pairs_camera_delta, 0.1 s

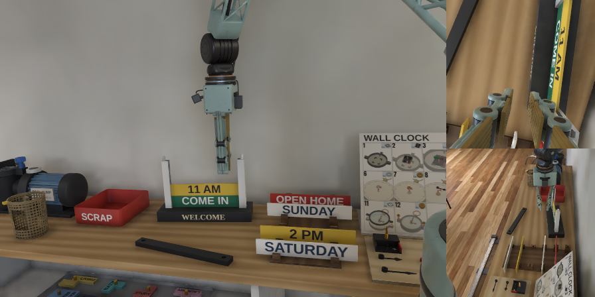R 2 48 1096, 4 98 22, 17 -22 96, 26. Camera 463, -5 -98 -20

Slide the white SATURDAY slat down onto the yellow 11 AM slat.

position x=+38 y=+9 z=-46 rotation rx=-1.1 ry=+1.3 rz=-0.8
